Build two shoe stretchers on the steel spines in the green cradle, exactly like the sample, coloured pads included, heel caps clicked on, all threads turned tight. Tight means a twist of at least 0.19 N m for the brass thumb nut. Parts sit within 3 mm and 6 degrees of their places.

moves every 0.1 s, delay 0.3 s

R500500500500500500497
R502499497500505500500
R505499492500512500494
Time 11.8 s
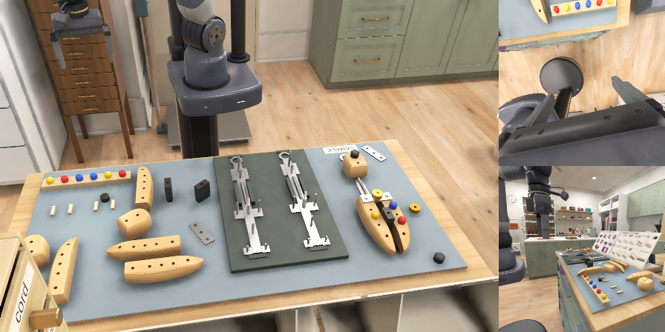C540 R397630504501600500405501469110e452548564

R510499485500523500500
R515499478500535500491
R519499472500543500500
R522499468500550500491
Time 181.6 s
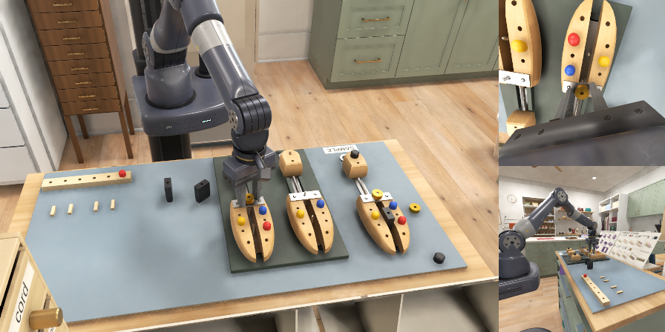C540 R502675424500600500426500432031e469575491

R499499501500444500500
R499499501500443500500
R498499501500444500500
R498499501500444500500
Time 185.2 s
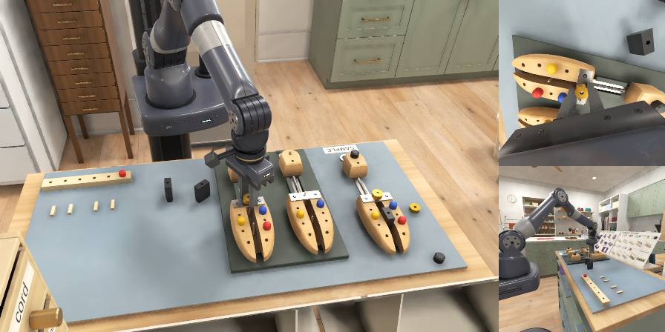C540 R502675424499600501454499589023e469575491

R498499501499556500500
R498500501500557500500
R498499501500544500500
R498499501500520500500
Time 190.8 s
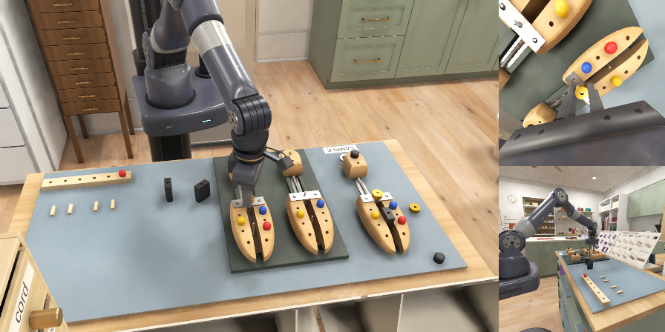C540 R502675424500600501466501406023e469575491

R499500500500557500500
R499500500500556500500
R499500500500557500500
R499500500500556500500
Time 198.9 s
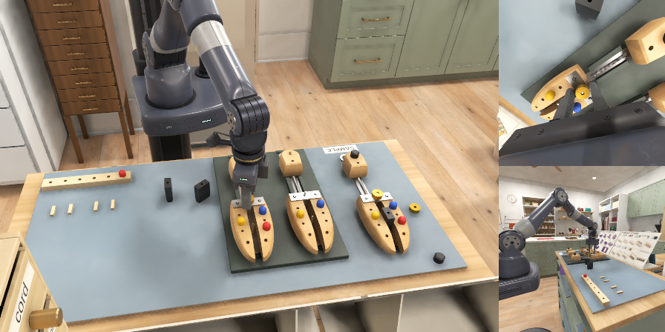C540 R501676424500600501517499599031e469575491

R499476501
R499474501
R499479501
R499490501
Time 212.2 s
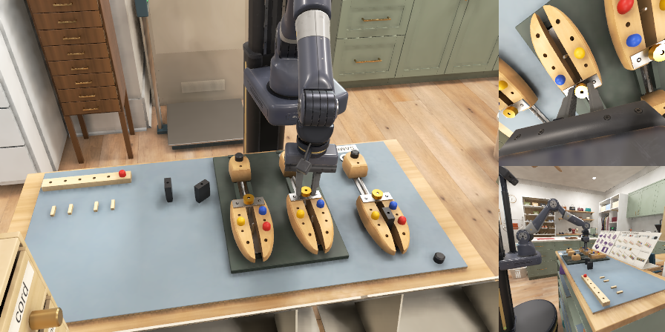C540 R535674431500600501403500525023e537571503

R500500500499558500500
R500500500500558499500
R500500500500558499500
R499500500499557500500
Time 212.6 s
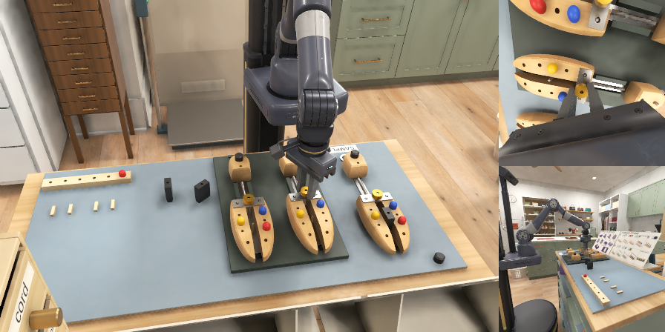C540 R535674430500600501447499585023e537571503

R499500500499556500500
R499500500500558500500
R499500500500557500500
R499500501499558500500
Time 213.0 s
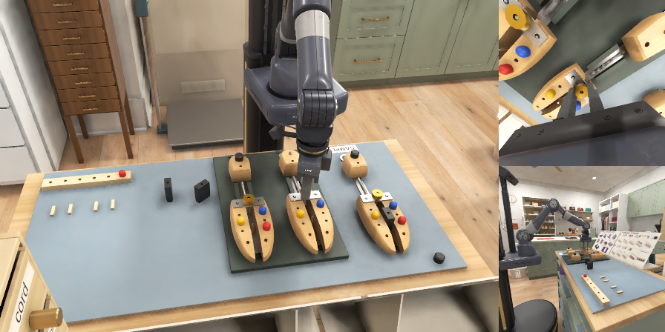C540 R535674430501600501541499591023e537571503

R499500501500553500500
R499500501500534500500
R499500501500512500500
hold
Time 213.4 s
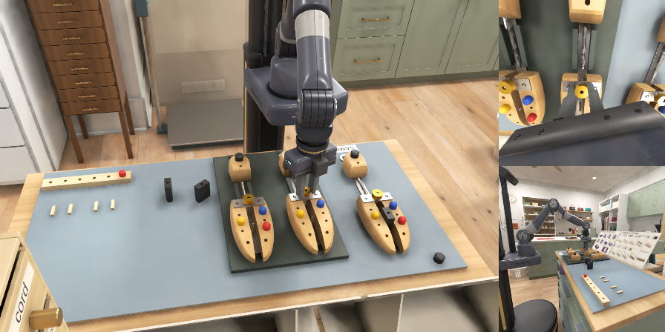C540 R535674430501600500595499531023e537571503

hold
R499500501500500500510
R499500501500500500508
hold
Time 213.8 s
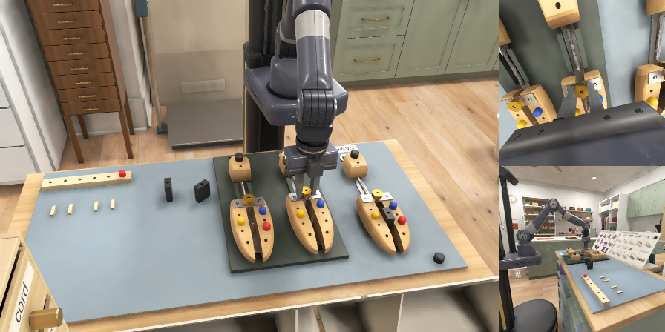C540 R535674430501600500598499520023e537571503

hold
R500499501500496500500
R500499501500476501500
R500500501500456501500
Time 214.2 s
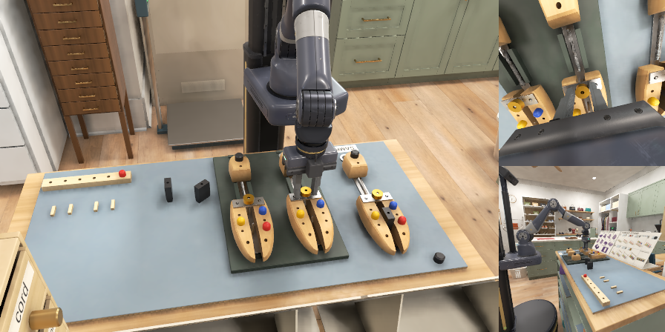C540 R535675430501600500598499520031e537571503

R500500501500446500500
R500499500500445500500
R500499500500443500500
R500499501500443500500
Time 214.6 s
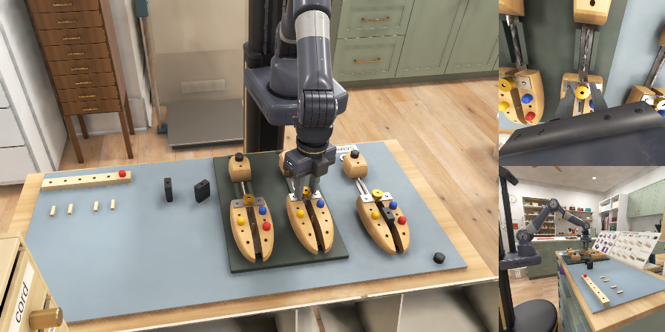C540 R535675430500600501580500560031e537571503

R500499501500444500500
R500499501500444500500
R500500501500443500500
R500500501500443500500
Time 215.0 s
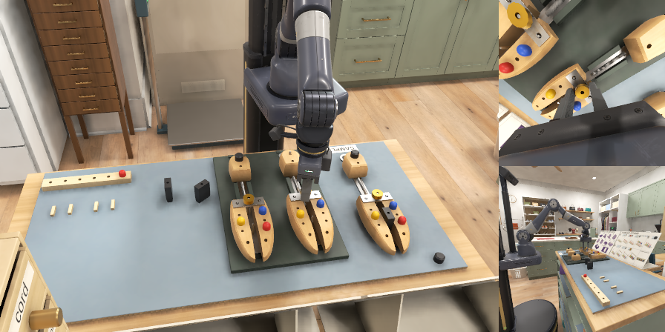C540 R535675430500600500508500600031e537572503

R500499501500444500500
R500499501500444500500
R500499501500443500500
R500499501500444500500
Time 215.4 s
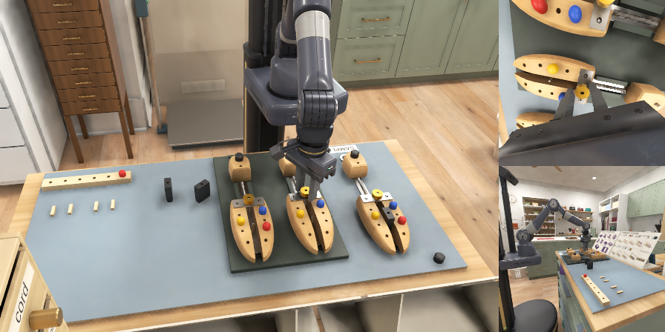C540 R535675430500600500423500564031e537572503

R500499501500444500500
R500499501500443500500
R499500501500444500500
R499500502500445500500
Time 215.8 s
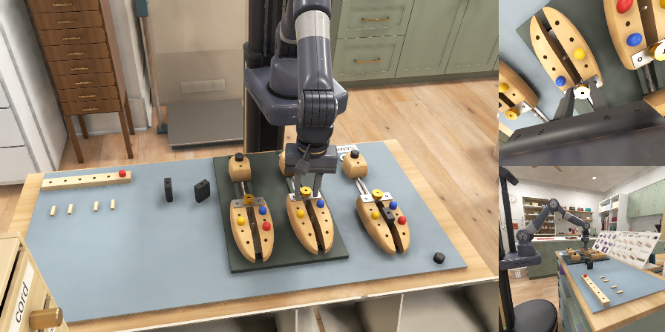C540 R536675430500600501400500495031e537571503

R500499502500443500500
R500499501499443500500
R499499501499444500500
R499499501500443500500
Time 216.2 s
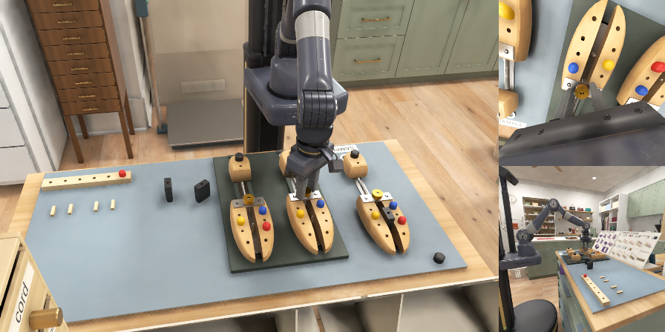C540 R535675431500600501446501416031e537571503

R500499500500444500500
R500500500500444500500
R499500501500444500500
R499499501499447500500
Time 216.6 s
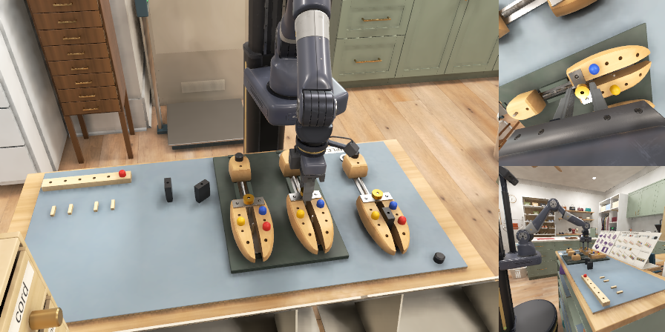C540 R535675430501600501527501404031e537571503

R499499501499467500500
R500499501500488500483
hold
hold
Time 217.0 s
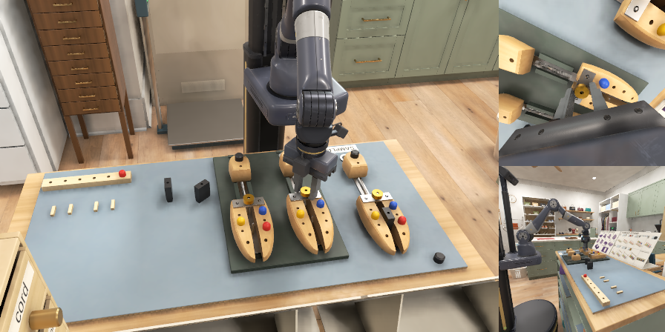C540 R535675430501600500581500441031e537572503

hold
R500500501500504500500
R500500501500524500500
R500500501500545500500
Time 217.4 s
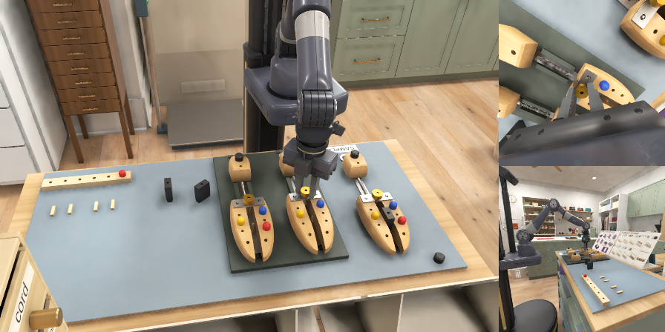C540 R535675430501600501584500446023e537572503

R500500501500554500500
R500500501500557500500
R500500501500557500500
R501500501500556500500
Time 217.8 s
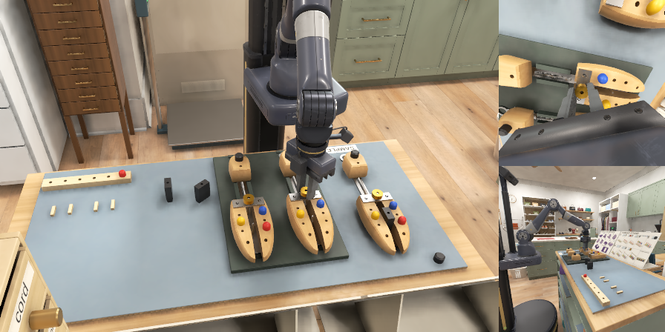C540 R535675430500600501552500415023e537571503

R501500501500556500500
R501500501500556500500
R501500501500556500500
R501500501500556499500
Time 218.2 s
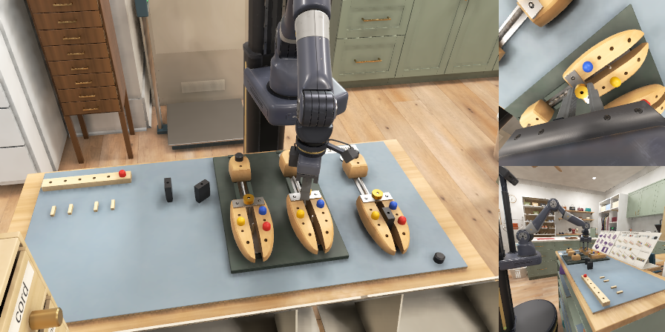C540 R535675430500600500460500408023e537571503

R501500500500556499500
R501500500500556500500
R500500500500556500500
R500500500500557499500
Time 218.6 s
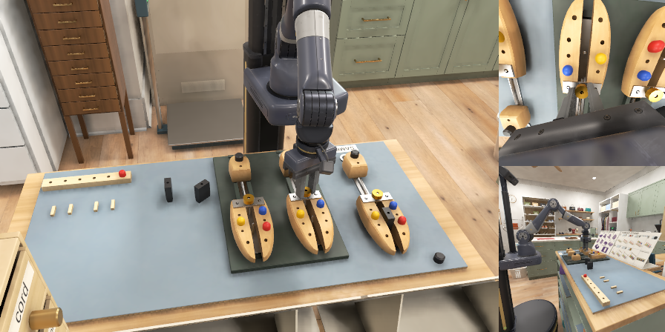C540 R535675430500600500409500459023e537571503

R500500500500557499500
R500500500500556500500
R500500500500556500500
R500500500499556499500
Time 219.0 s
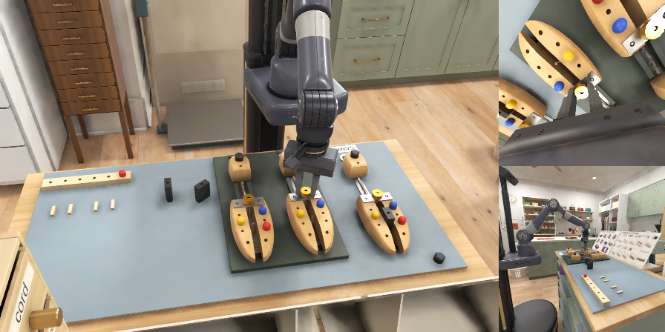C540 R535675430500600501414499551023e537572503

R500500500499556500500
R499500500500556500500
R499500500499557500500
R499500500499557500500
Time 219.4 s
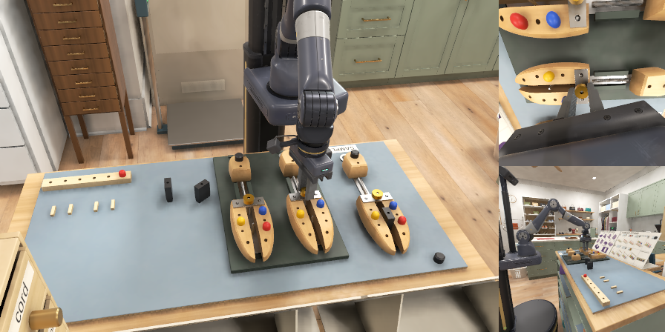C540 R535675430500600501480499598023e537572503

R499500500500557500500
R499500501500555500500
R499500501499555500500
R499499501500553500500
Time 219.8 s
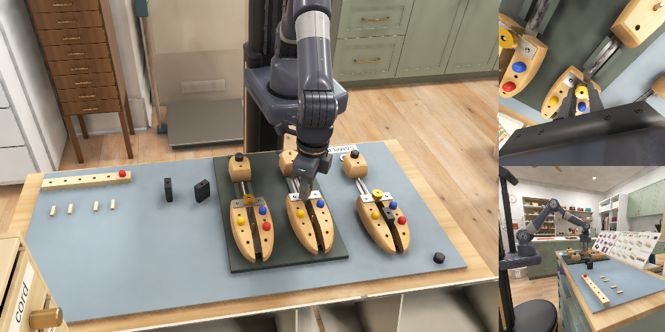C540 R535675430500600501552499585023e537572503

R499499501500534500500
R499499501499511500500
hold
hold
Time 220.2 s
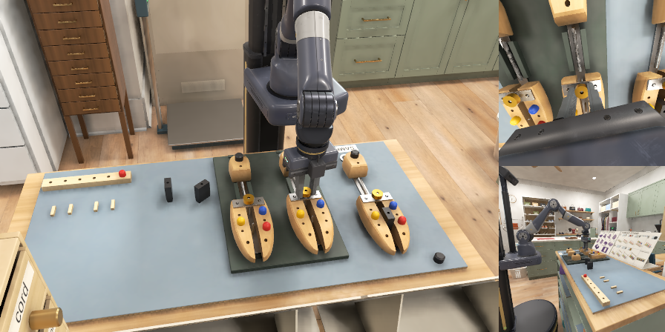C540 R535675430500600501597499524023e537572503

R499499501500500500510
R499499501500500500508
hold
hold
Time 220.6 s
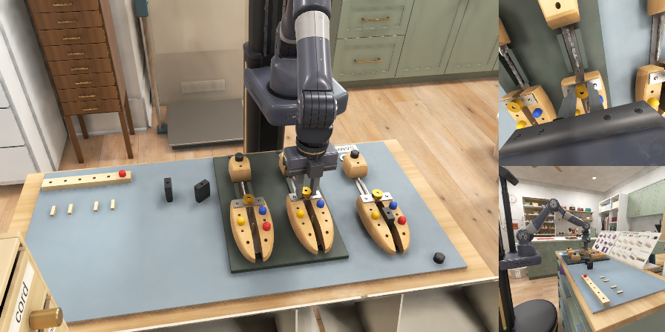C540 R535675430500600501598499520023e537572503

R500500501500496500500
R500500501500477500500
R500499501500456500500
R500499500500446500500
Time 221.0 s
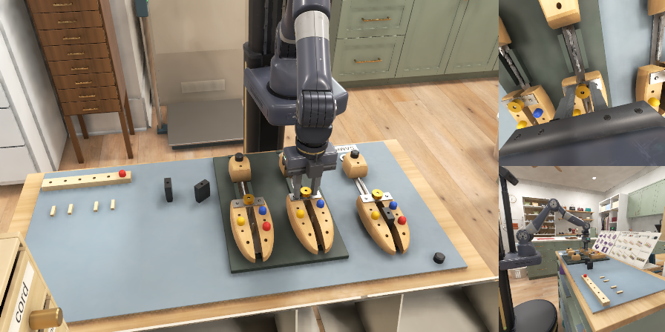C540 R535675430500600501598499521031e537572503

R500499500499444500500
R500500501499444500500
R500499501500445500500
R500499501500444500500
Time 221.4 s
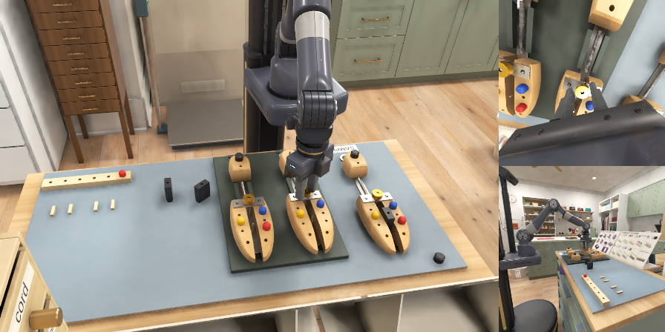C540 R535675430500600501556499583031e537572503

R500499501500444500500
R500499501500444500500
R500499500500444500500
R500500501500444500500
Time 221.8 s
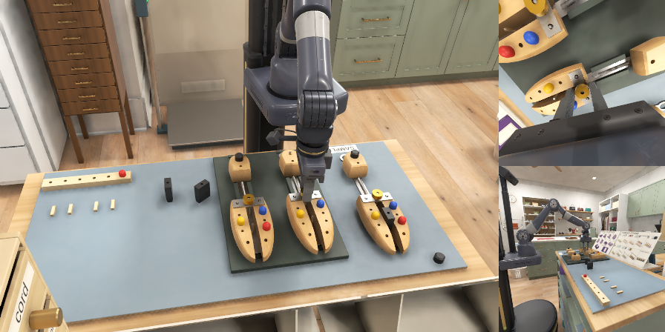C540 R535675430500600500486500599031e537572503

R500500501500444500500
R500499501500444500500
R500499501500444500500
R500499501500443500500
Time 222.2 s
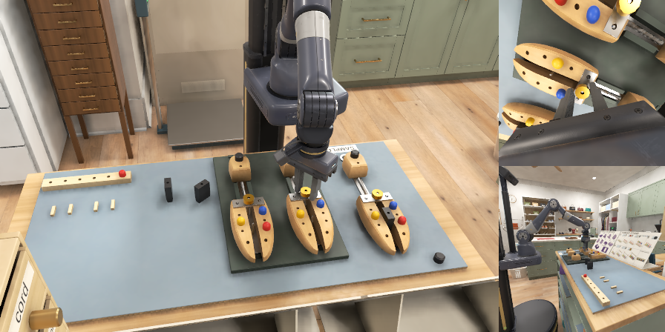C540 R535675430500600501411500546031e537572503

R500499502500444500500
R500499501500443500500
R499500501499444500500
R499500501500444500500
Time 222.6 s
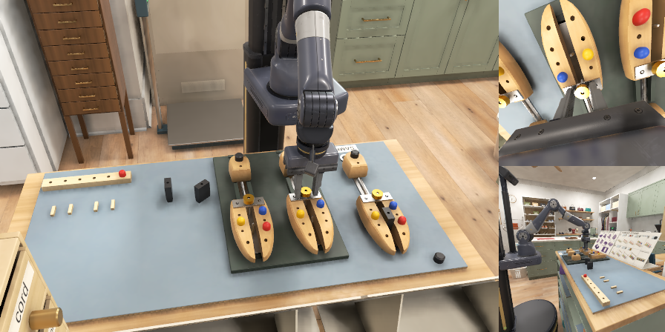C540 R536675430500600501403500474031e537572503

R499499501500444500500
R500499501500443500500
R500499502500444500500
R500499501499443500500
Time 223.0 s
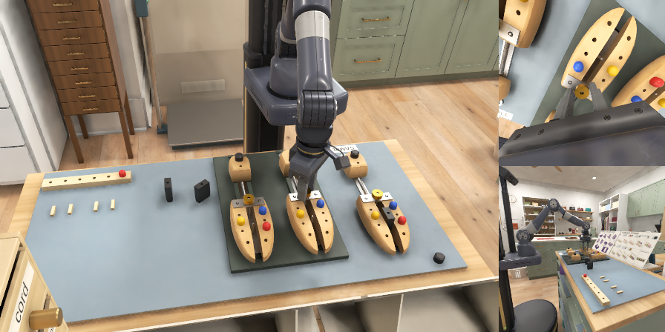C540 R535675430500600501455501411031e537572503

R499499501499444500500
R499499501500445500500
R499499500500448500500
R500500500500466500500
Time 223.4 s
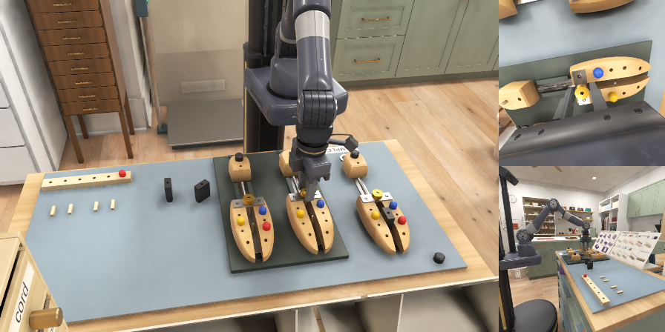C540 R535675430501600500538500407031e537571503

R500500501500488500483
hold
hold
hold
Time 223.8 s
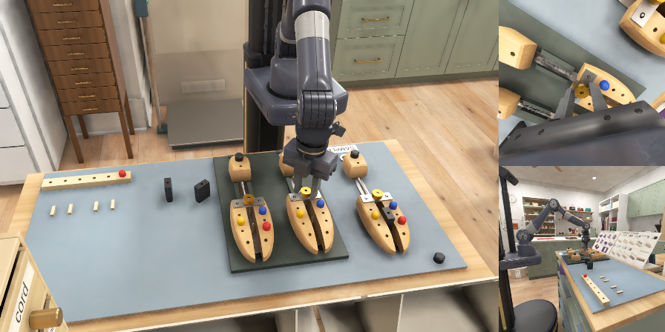C540 R535675430500600501584500445031e537572503

R500499501500504500500
R500499501500523500500
R500499501500544500500
R500499501500555500500
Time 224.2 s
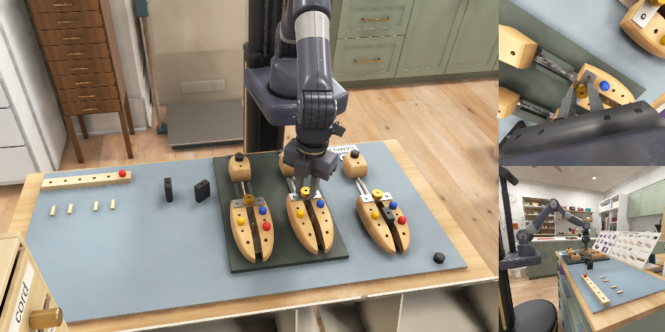C540 R535675430500600501582500443023e537572503

R500499501500556500500
R500499501500556500500
R500499501500556500500
R500499501500557500500
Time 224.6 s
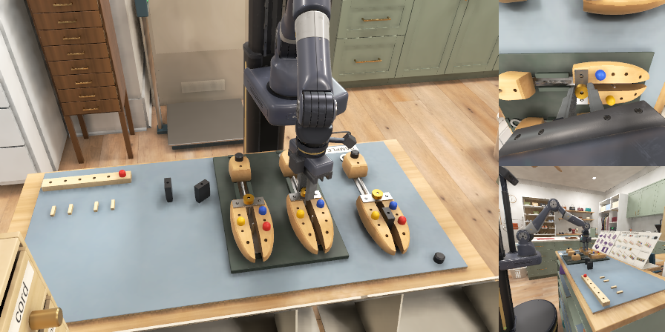C540 R535675430501600501533501406023e537572503

R500499501500558500500
R500499501500557500500
R501499501500555500500
R501499501500557500500
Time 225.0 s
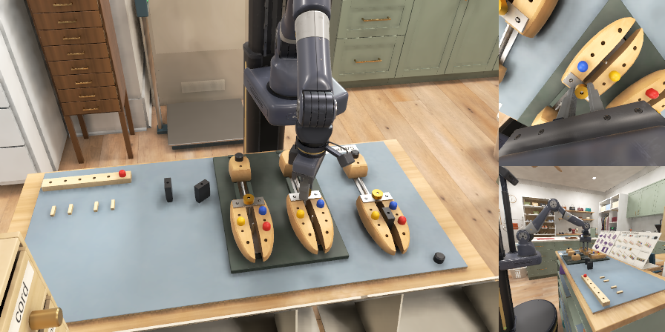C540 R535675430500600500441501419023e537571503

R501499500500557500500
R500499500500556499500
R500499500500557499500
R500499500500557500500
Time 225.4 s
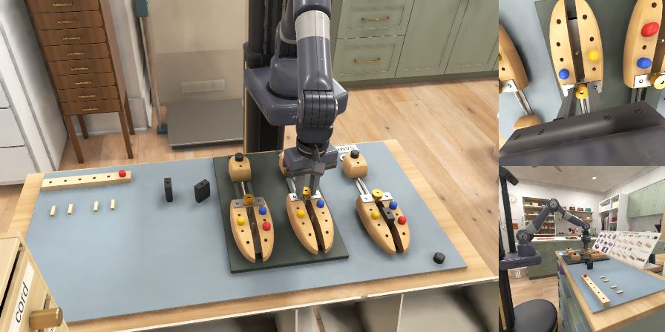C540 R535675430500600500402500479023e537571503

R500499500500556500500
R500499500500557500500
R500499500500555500500
R500499500500556500500
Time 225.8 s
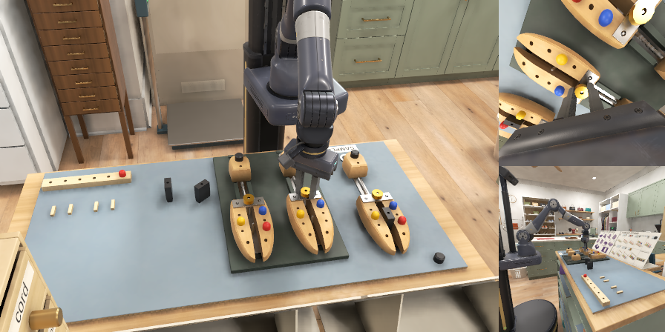C540 R535675430500600501427499568023e537572503

R500499500500557500500
R500499500500557500500
R499499500500557500500
R499499500499556500500
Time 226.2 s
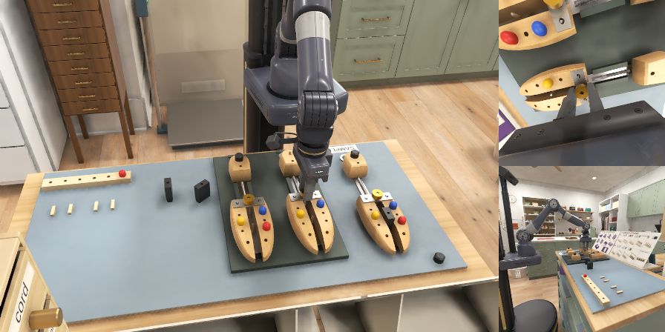C540 R535675430500600501491499600023e537572503

R499499500499555500500
R499499501500555500500
R499499501500552500500
R499499501499533500500
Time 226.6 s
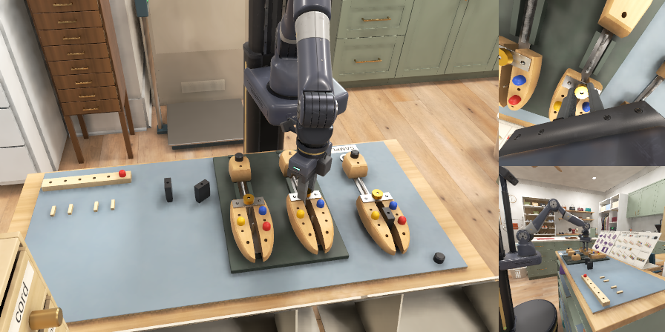C540 R535675430500600501569499573023e537572503

hold
R499499501500502500500
hold
hold
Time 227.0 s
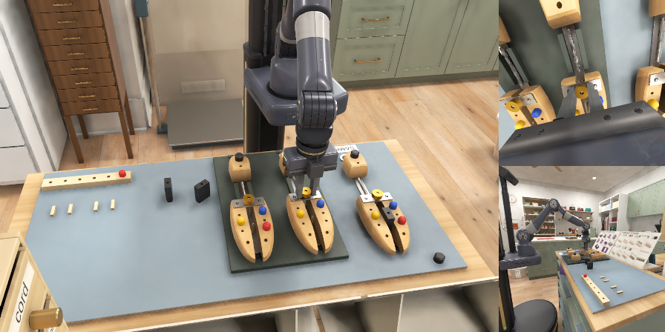C540 R535675430500600501598499521023e537572503

R499499501500500500510
R499499501500500500508
hold
hold
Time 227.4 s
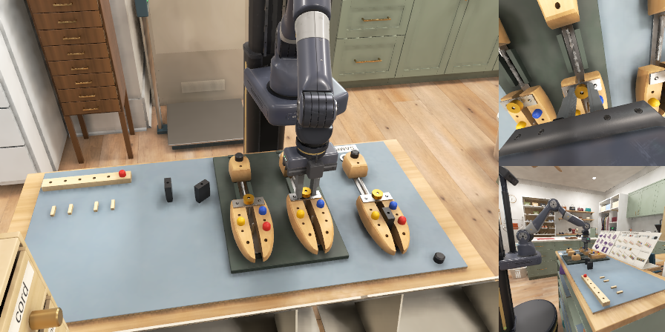C540 R535675430500600501598499520028e537572503

R500499501500496500500
R500499501500476500500
R500500500500455500500
R500500500500446500500
R500499501500445500500
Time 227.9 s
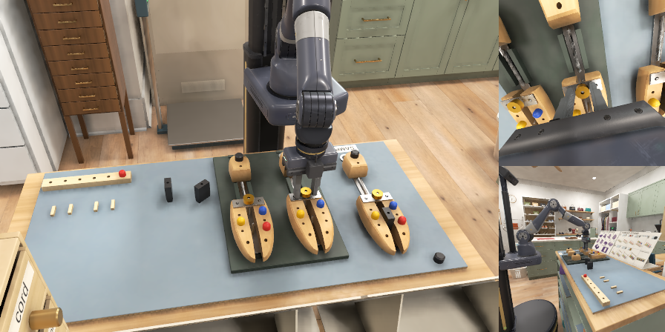C540 R535675430500600501598499522031e537572503

R500499501500443500500
R500499501500444500500
R500500501500443500500
R500499501500443500500
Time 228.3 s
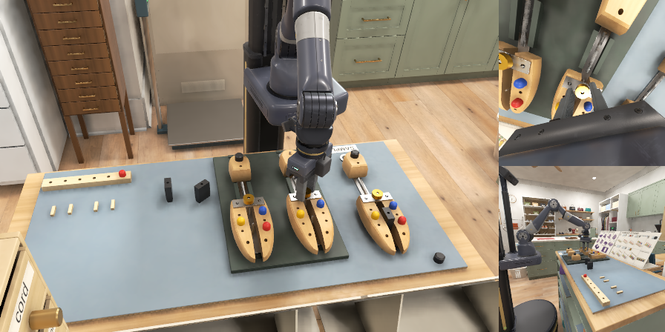C540 R535675430500600501548499588031e537572503

R500499501500444500500
R500499501500444500500
R500500501500443500500
R500499501500445500500
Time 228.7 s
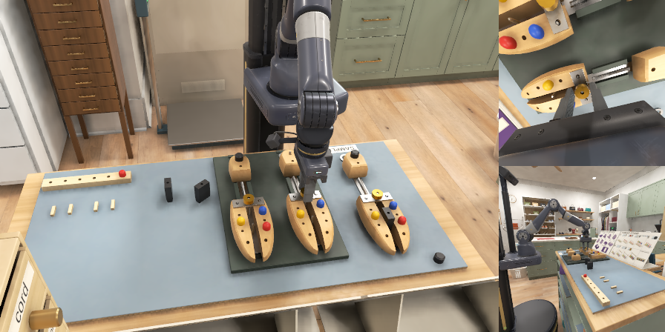C540 R535675430500600501476499597031e537572503

R500499501500443500500
R500499501500443500500
R500499501500444500500
R500499501500444500500
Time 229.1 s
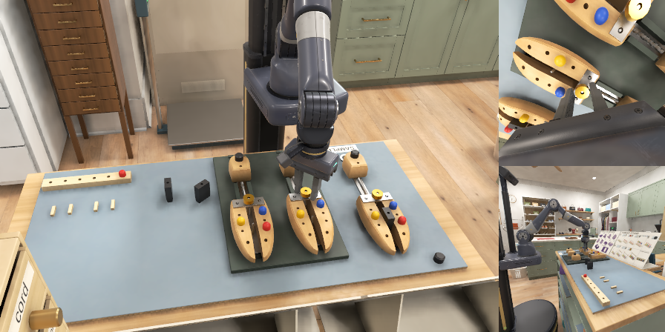C540 R535675430500600501412499547031e537572503

R499500501500443500500
R499500501500443500500
R499499501500443500500
R500499501500444500500
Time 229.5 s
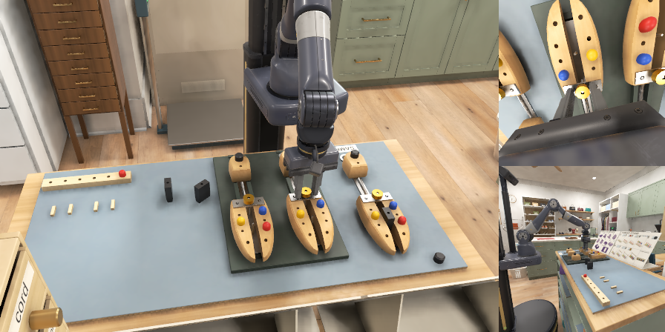C540 R536675430500600500406500465031e537571503

R500499501500444500500
R500499501500444500500
R499499501500443500500
R499500501500444500500
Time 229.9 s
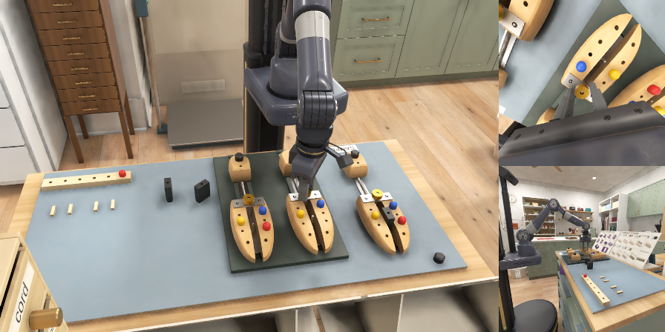C540 R535675430500600500465500406031e537572503

R499500501500445500500
R500499501499448500500
R500499501499467500500
R500499501500488500483
